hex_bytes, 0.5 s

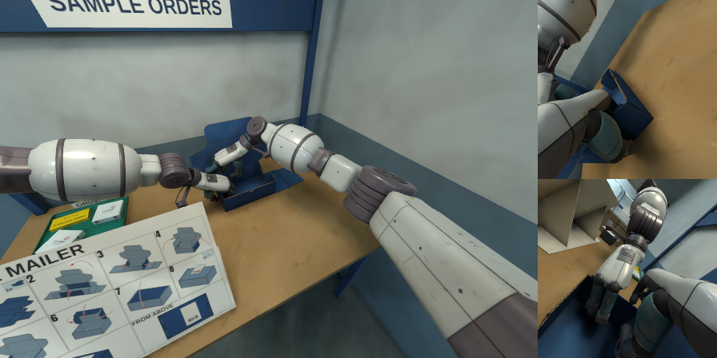R -190 482 583, -30 95 5, -88 -25 -41, 27, tips 24 26 133, 25 91 135, 9 55 93. L -204 541 524, -14 94 32, -92 0 -40, 16, tips 22 -42 153, 30 -79 154, 6 -77 153. Base. Head 3 40. Camera 567, 0 64 77, 100 0 0

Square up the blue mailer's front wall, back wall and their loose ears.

81C4FD5CD8B87E588EC578008008008008008008008008007EC7E28057B8800731E94803799800800800800800810802800800800800800
